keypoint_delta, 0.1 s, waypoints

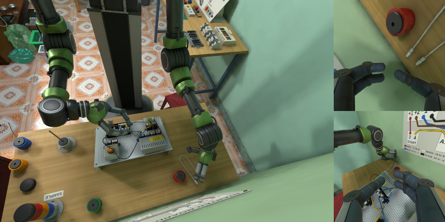R -80 555 246, 89 34 -31, -34 0 -94, 16, tips 0 -17 145, 12 16 146, -12 16 147. L 243 710 91, -7 69 -72, 51 65 57, 16, tips 0 17 130, 12 -16 130, -12 -16 131. Base. Camera 801, 12 86 51, 99 -13 0

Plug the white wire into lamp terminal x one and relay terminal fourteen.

R500500502501499501497499493t500499500i500500500m500500500 L509505495527524537514533526t500500500i500500500m500500500 B500500500
